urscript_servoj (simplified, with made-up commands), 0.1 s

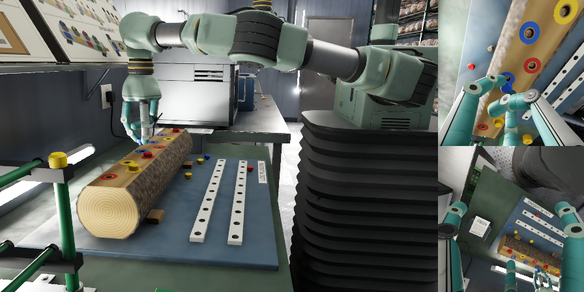R joints 119 31 -72 108 -110 142 123, 362 -125 338, 0 0 -100, 0 100 0, 142, tips 0 -82 147, 71 41 147, -71 41 147. L joints 104 23 -103 52 -112 112 -135, 644 230 150, 0 0 -100, -59 -81 0, 25, tips 0 -26 110, 15 -9 148, -16 -9 148. Torso joints 323. Base. Camera 392 957 331, 9 -96 -26, -100 -10 2
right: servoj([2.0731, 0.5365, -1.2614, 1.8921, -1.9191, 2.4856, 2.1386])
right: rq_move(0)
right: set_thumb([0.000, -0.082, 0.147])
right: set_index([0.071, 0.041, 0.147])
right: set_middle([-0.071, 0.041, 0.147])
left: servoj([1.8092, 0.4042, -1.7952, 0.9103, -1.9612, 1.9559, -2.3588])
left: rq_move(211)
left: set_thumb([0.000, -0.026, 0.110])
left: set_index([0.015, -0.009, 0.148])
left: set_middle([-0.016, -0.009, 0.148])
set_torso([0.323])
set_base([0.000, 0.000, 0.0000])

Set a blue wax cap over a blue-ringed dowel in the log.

left: servoj([1.8045, 0.4068, -1.7940, 0.9147, -1.9619, 1.9506, -2.3542])
left: rq_move(238)
left: set_index([0.005, -0.008, 0.144])
left: set_middle([-0.006, -0.007, 0.144])
set_base([0.000, 0.000, -0.0001])
